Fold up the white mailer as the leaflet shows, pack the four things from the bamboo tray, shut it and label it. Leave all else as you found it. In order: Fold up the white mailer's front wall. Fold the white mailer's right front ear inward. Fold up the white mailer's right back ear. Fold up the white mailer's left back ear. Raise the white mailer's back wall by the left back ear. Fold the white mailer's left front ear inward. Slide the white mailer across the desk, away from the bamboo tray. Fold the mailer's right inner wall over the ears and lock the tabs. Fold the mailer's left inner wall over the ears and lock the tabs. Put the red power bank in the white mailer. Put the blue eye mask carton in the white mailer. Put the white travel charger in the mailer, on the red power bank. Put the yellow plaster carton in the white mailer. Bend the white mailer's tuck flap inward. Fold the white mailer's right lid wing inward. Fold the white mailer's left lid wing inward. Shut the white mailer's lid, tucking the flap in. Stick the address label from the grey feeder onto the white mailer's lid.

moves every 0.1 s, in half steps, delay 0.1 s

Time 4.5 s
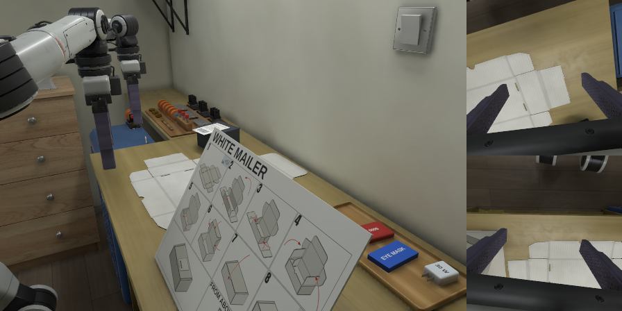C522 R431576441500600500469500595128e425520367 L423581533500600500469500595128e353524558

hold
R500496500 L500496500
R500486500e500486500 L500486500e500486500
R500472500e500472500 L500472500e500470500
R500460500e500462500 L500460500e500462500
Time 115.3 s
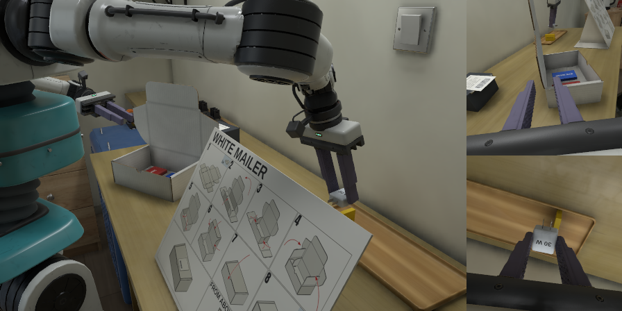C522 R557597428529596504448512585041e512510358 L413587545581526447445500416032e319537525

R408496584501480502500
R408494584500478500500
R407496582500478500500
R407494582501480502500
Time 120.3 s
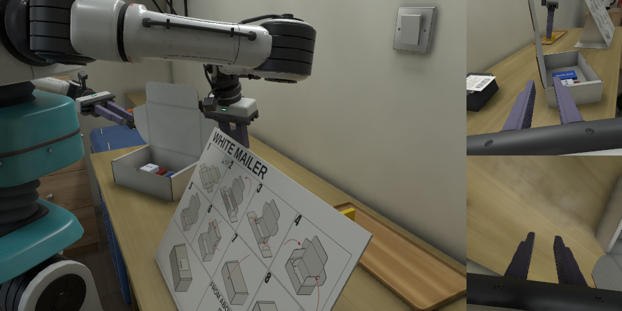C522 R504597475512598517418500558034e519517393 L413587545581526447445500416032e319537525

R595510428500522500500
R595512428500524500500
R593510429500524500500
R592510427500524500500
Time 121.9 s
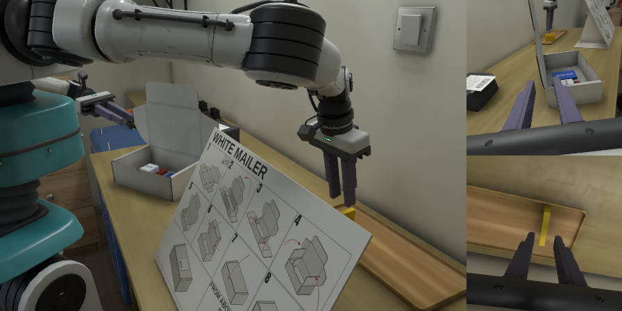C522 R558602434518598510451500587034e514512363 L413587545581526447445500416032e319537525

R500546500
R500542500
R500534500
R497530499
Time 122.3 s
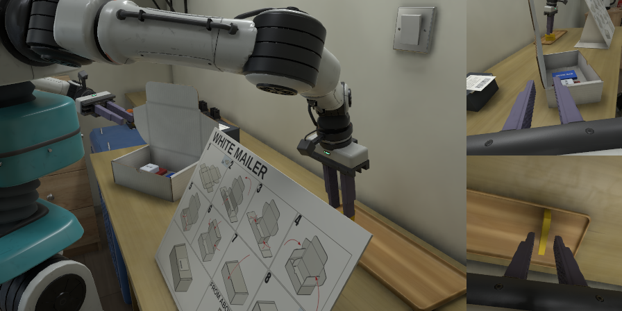C522 R558611434518598510451500587034e515515365 L413587545581526447445500416032e319537525

R500522500e504498511
Re503496507
R501500502
hold
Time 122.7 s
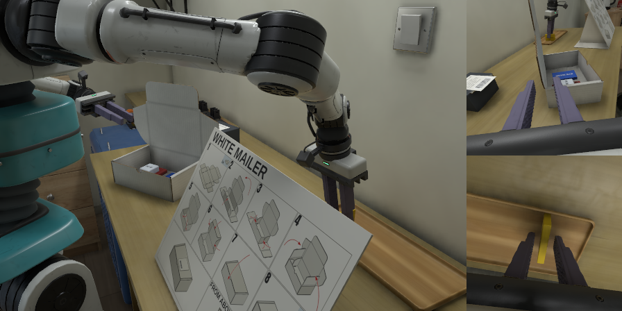C522 R558615434519598511451500587034e515515367 L413587545581526447445500416032e319537525

R500500500500500500497
R500500500500500500496
hold
hold
R500500500500500500497
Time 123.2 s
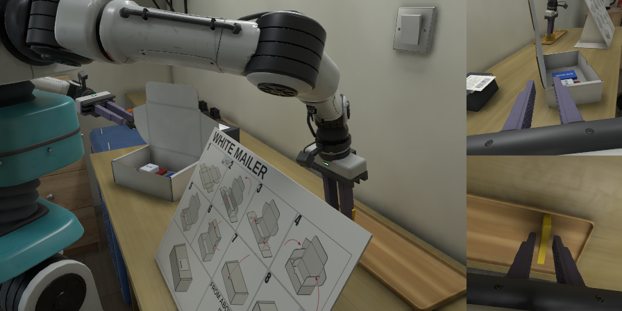C522 R558616434518598510451500587030e515515367 L413587545581526447445500416032e319537525

hold
R500500500500500500497
hold
R500500500500500500497
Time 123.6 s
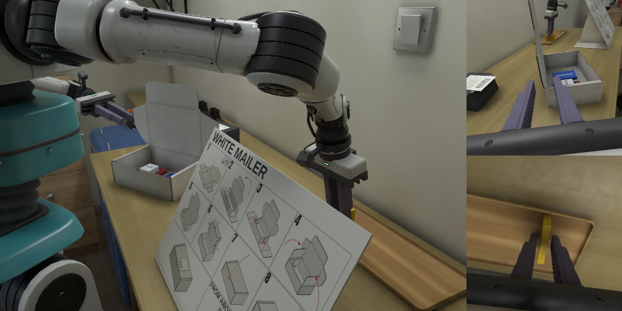C522 R558616434518598510451500587024e515515367 L413587545581526447445500416032e319537525

hold
R500498500500500500497
hold
R500500500500500500497
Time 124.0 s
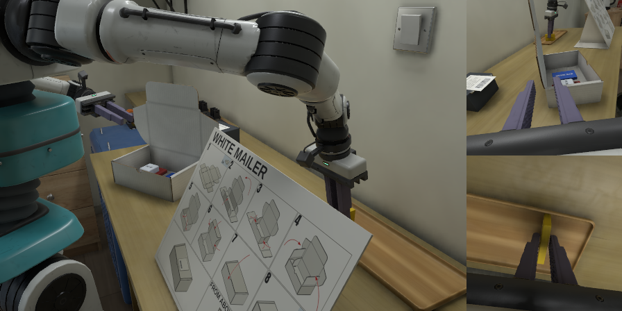C522 R558616433518598510451500587018e515515367 L413587545581526447445500416032e319537525

hold
R500500500500500500497
hold
R500500500500500500497
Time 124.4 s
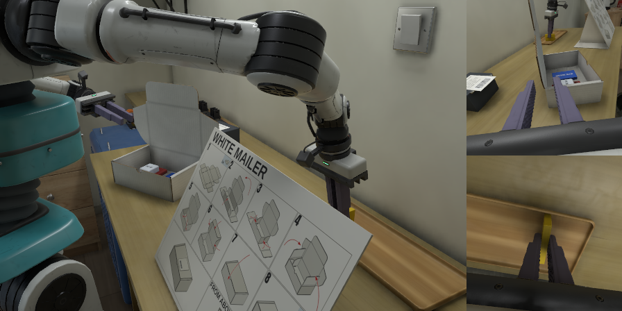C522 R558615433518598510451500587012e515515367 L413587545581526447445500416032e319537525

hold
R503484501
R505454502
R506448504
R503474501
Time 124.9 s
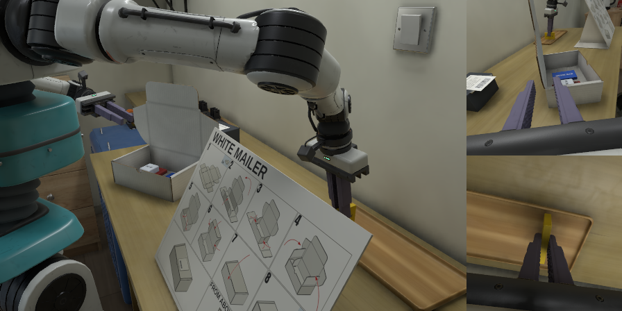C522 R559611434519598510451500587011e515514366 L413587545581526447445500416032e319537525

hold
hold
hold
R460490530500490500500
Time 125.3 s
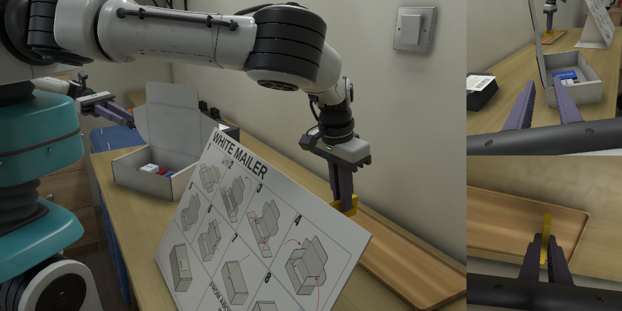C522 R559607434518598510451500587011e515513365 L413587545581526447445500416032e319537525

R418480561500480500500
R404476573500476500500
R405476572500476500500
R407476571500476500500
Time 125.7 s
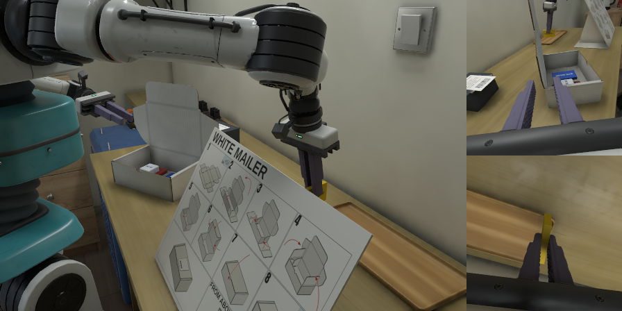C522 R542603447517598513439500579011e516514367 L412587545581526447445500416032e319537525

R407478571501476502500
R407478571501476502500e512502553
R405476570498478501500
R405476570498478501500
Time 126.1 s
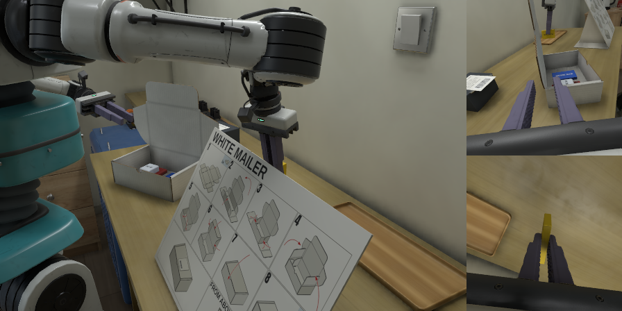C522 R522598462514598516426500567011e518515377 L413587545581526447445500416032e319537525

R404480568501478502500
R402484563501482502500
R397488556500488500500
R394494549
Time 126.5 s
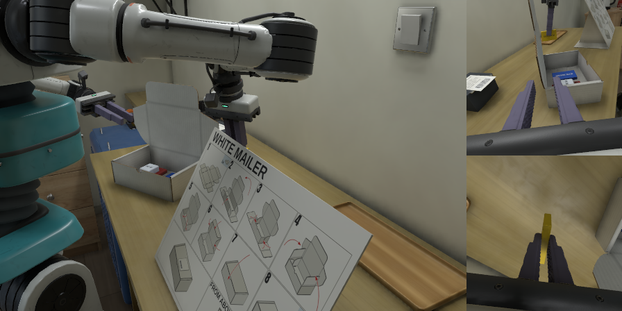C522 R500594477512598517417500555011e519517394 L413587545581526447445500416032e319537525

R392500543501498502500
R395504544e475514591
R397504545e469508593
R400502546e460512592
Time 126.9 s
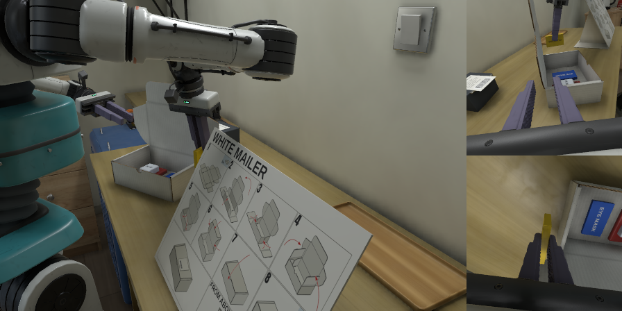C522 R476594487511598517416500554011e515520414 L413587545581526447445500416032e319537525

R405508542
R428534531
R460560519
R484572508
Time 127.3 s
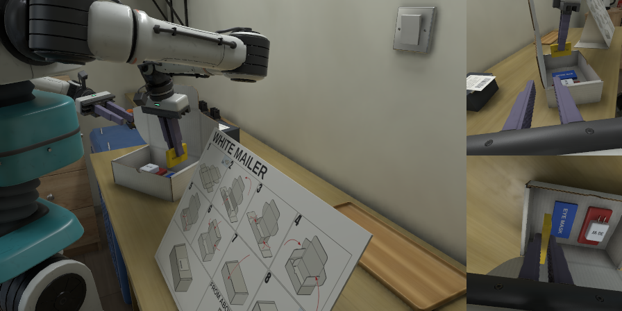C522 R458599495511598517416500554011e506524432 L412587545581526447445500416032e319537525

R496572501
R500558500
R500540500
R500524500
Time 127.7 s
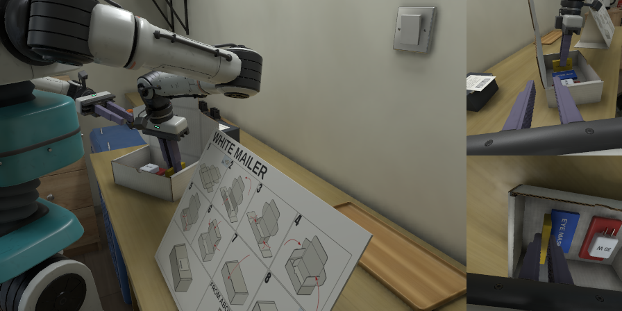C522 R457612496511598517416500554011e502532433 L413587545581526447445500416032e319537525

R502520499500500500512
R501520497
hold
hold
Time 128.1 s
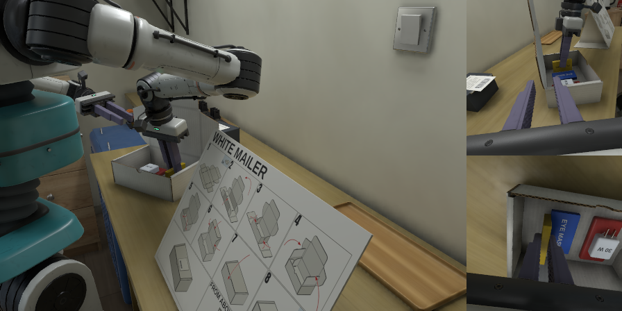C522 R457613496512598518416500554012e502532433 L412587545581526447445500416032e320537525

hold
hold
R500498500
hold
